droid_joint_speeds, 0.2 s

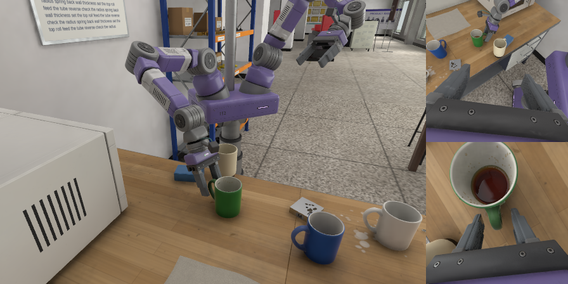R joints 61 61 52 95 99 -37 2, 536 -330 52, 38 16 -91, 40 -92 0, 50. L joints -1 11 -4 107 36 64 68, 421 87 385, 7 -77 -63, -100 -2 -8, 94. Torso joints 326. Camera 1128 -570 522, -83 34 -44, 38 92 0

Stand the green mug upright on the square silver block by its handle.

[-0.01, 0.09, 0.00, -0.09, 0.02, -0.01, -0.17, 0.55, 0.00, 0.00, 0.00, 0.00, 0.00, 0.00, 0.00, 0.00, 0.000]
